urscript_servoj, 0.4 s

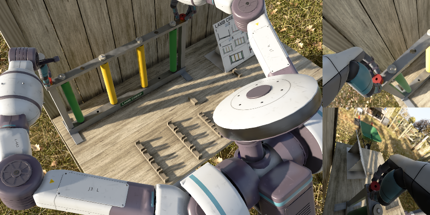R joints 137 23 -120 47 93 -115 137, 892 -363 405, 0 0 -100, -54 -84 0, 24, tips 22 31 153, 33 77 155, 8 74 154. L joints 139 52 -107 80 92 -56 16, 899 358 407, 0 1 -100, -97 23 0, 26, tips 19 -34 153, 33 -81 154, 8 -78 154. Torso joints 425. Base. Camera -99 435 1326, 51 -33 -80, -58 -81 -4
servoj([2.3939, 0.3985, -2.0871, 0.8235, 1.6275, -2.0101, 2.3904]) # right
rq_move(203) # right
set_thumb([0.022, 0.031, 0.153]) # right
set_index([0.033, 0.077, 0.155]) # right
set_middle([0.008, 0.074, 0.154]) # right
servoj([2.4211, 0.9048, -1.8629, 1.3964, 1.6092, -0.9795, 0.2810]) # left
rq_move(200) # left
set_thumb([0.019, -0.034, 0.153]) # left
set_index([0.033, -0.081, 0.154]) # left
set_middle([0.008, -0.078, 0.154]) # left
set_torso([0.425])
set_base([0.000, 0.000, 0.0000])

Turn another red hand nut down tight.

servoj([2.3881, 0.3972, -2.0816, 0.8092, 1.6206, -2.0102, 2.3809]) # right
rq_move(236) # right
set_thumb([0.029, 0.067, 0.141]) # right
set_index([0.030, 0.056, 0.147]) # right
set_middle([0.008, 0.061, 0.147]) # right
servoj([2.1593, 0.8464, -1.4534, 1.1446, 1.8972, -1.2207, -0.5928]) # left
rq_move(231) # left
set_thumb([0.023, -0.047, 0.150]) # left
set_index([0.033, -0.077, 0.153]) # left
set_middle([0.008, -0.073, 0.152]) # left
set_base([0.000, 0.000, -0.0001])
